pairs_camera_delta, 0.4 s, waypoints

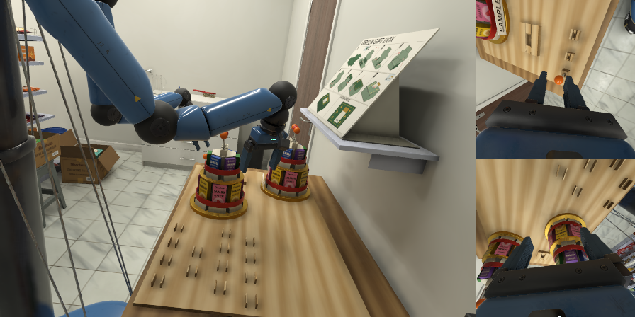R 61 21 868, -23 81 53, -87 7 -48, 94. L -155 -56 1283, 34 88 33, -94 31 15, 35. Base. Camera 523, 11 -94 -33

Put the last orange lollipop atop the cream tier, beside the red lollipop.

R: position x=+0 y=+0 z=+0 grip=+1 | L: position x=-6 y=+14 z=+33 rotation rx=+0.4 ry=-0.1 rz=+0.1 | base forward=+0 left=+0 turn_left=+0.0
